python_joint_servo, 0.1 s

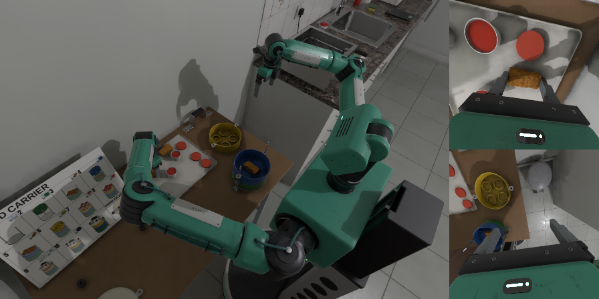R joints 114 61 -92 107 -73 104 -132, 525 -339 310, 0 0 -100, 0 -100 0, 110. L joints 97 25 -120 70 -74 67 -49, 718 192 26, 0 0 -100, 100 1 0, 67. Torso joints 576. Base. Camera 93 538 1034, 36 -52 -78, -76 -65 8
right.servo_j([1.983, 1.062, -1.598, 1.861, -1.281, 1.821, -2.309])
right.gripper.move(0.110)
left.servo_j([1.700, 0.430, -2.096, 1.227, -1.290, 1.171, -0.854])
left.gripper.move(0.067)
torso.move(0.576)
base.move(0.000, 0.000, 0.000)

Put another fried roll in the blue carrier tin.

left.servo_j([1.702, 0.430, -2.094, 1.227, -1.289, 1.176, -0.854])
left.gripper.move(0.065)
